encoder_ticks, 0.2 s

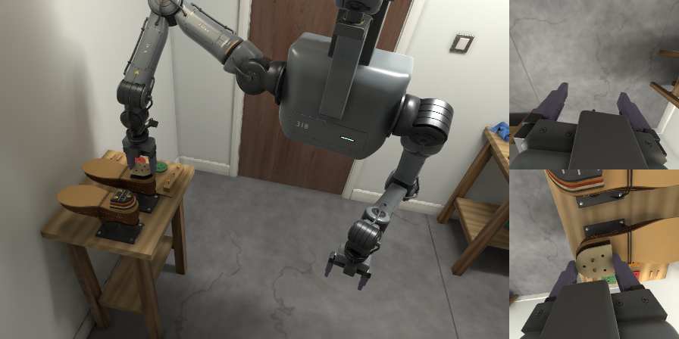R joints 15 117 -57 120 -43 6 92, 225 -565 187, 0 0 -100, 22 -98 0, 66. L joints -27 7 -13 132 0 -104 15, 260 188 78, 0 0 -100, 0 -100 0, 94. Torso joints 462. Base. Camera 956 88 1014, -72 -24 -65, -39 92 9
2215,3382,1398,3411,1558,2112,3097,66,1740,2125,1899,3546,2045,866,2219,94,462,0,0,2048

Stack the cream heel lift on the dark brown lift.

2212,3374,1396,3407,1561,2106,3095,56,1740,2125,1899,3546,2045,866,2219,94,462,0,0,2048
